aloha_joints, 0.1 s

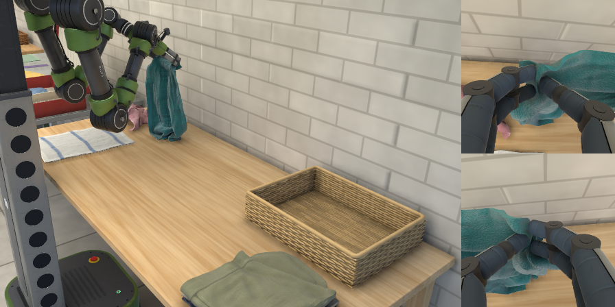R joints -27 9 135 18 -85 105, 546 5 359, 77 1 -63, 2 -100 1, 0, tips 0 -18 143, 12 -2 145, -12 -2 143. L joints 6 8 140 49 -102 97, 541 174 360, 70 -5 -71, -2 -100 5, 0, tips 0 9 145, 12 -9 146, -12 -9 147. Torso joints 670. Base. Camera -402 -1614 777, 56 73 -41, 80 -60 2
[0.113, 0.146, 2.437, 0.848, -1.775, 1.699, 0.00, 0.000, 0.009, 0.145, 0.012, -0.009, 0.146, -0.012, -0.009, 0.147, -0.479, 0.156, 2.351, 0.319, -1.482, 1.831, 0.00, 0.000, -0.018, 0.143, 0.012, -0.002, 0.145, -0.012, -0.002, 0.143, 0.670, 0.000, 0.000, 0.000]

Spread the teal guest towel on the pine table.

[0.148, 0.232, 2.459, 0.987, -1.860, 1.764, 0.00, 0.000, -0.018, 0.129, 0.012, 0.012, 0.136, -0.012, 0.013, 0.135, -0.485, 0.195, 2.423, 0.288, -1.564, 1.817, 0.00, 0.000, 0.003, 0.133, 0.012, -0.019, 0.135, -0.012, -0.016, 0.135, 0.670, 0.000, 0.000, 0.000]
